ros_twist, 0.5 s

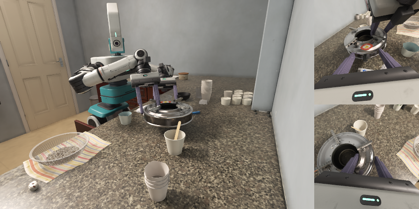R 587 -372 96, 41 -40 -82, -74 -67 -4, 63. L 585 -227 88, 46 -74 -49, -85 -53 0, 94. Camera 950 -900 337, -50 80 -32, 86 52 -4

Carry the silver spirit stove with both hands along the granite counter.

right_twist: {linear: {x: 0.199, y: 0.067, z: -0.010}, angular: {x: 0.00, y: 0.00, z: 0.37}}
right_gripper: {position: 0.054}
left_twist: {linear: {x: 0.147, y: 0.062, z: -0.009}, angular: {x: -0.01, y: 0.00, z: 0.38}}
left_gripper: {position: 0.094}
